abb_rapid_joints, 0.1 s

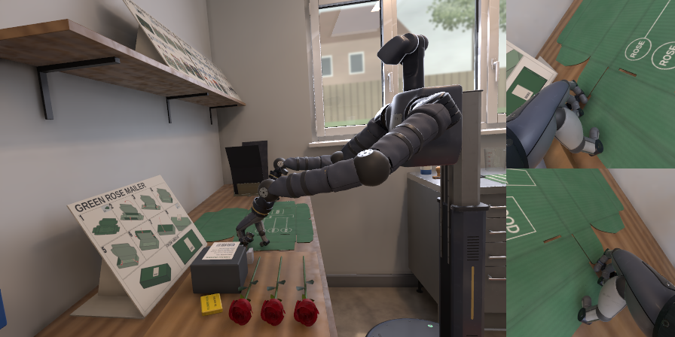R joints 43 32 -29 61 53 -63 -21, 658 -325 -1, -9 -5 -99, 90 41 -10, 31, tips 16 15 107, 16 79 107, 6 44 74, -10 40 66, -22 39 59. L joints 61 38 -74 66 69 -47 2, 660 248 -1, -9 5 -99, -90 42 10, 31, tips 15 -15 107, 16 -79 107, 6 -44 75, -10 -40 66, -21 -39 60. Torso joints 760. Base. Camera 498 1214 393, 15 -98 -13, -99 -14 -8
T_ROB_R: MoveAbsJ [42.9,31.9,-29.1,60.7,52.6,-63.5,-21.0], vmax, fine, tool0;
T_ROB_R: g_MoveTo 30.8;
T_ROB_R: Set_thumb [16.0,15.4,107.1];
T_ROB_R: Set_index [15.9,78.9,107.2];
T_ROB_R: Set_middle [6.0,43.5,74.4];
T_ROB_R: Set_ring [-10.0,40.2,65.8];
T_ROB_R: Set_little [-21.6,39.0,59.4];
T_ROB_L: MoveAbsJ [61.1,38.3,-74.5,65.9,69.1,-47.0,2.2], vmax, fine, tool0;
T_ROB_L: g_MoveTo 30.7;
T_ROB_L: Set_thumb [15.4,-15.4,107.0];
T_ROB_L: Set_index [16.0,-78.7,107.1];
T_ROB_L: Set_middle [6.2,-43.7,74.7];
T_ROB_L: Set_ring [-9.9,-40.1,66.4];
T_ROB_L: Set_little [-20.9,-38.9,59.5];
Set_torso [759.7];
Set_base [0.0,0.0,0.0];

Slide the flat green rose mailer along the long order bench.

T_ROB_R: MoveAbsJ [36.4,36.7,-27.4,70.8,53.4,-65.0,-17.5], vmax, fine, tool0;
T_ROB_R: g_MoveTo 30.4;
T_ROB_R: Set_thumb [15.9,15.1,106.9];
T_ROB_R: Set_index [15.7,78.1,107.6];
T_ROB_R: Set_middle [6.0,43.5,75.0];
T_ROB_R: Set_ring [-10.1,40.3,65.8];
T_ROB_R: Set_little [-21.2,39.0,60.2];
T_ROB_L: MoveAbsJ [58.9,43.0,-75.1,76.7,64.1,-47.7,10.4], vmax, fine, tool0;
T_ROB_L: g_MoveTo 30.5;
T_ROB_L: Set_thumb [15.3,-15.0,106.6];
T_ROB_L: Set_index [16.0,-78.4,108.1];
T_ROB_L: Set_middle [6.2,-43.7,74.8];
T_ROB_L: Set_ring [-9.9,-40.2,66.7];
T_ROB_L: Set_little [-20.5,-39.0,59.5];
Set_base [-0.1,0.0,0.0];
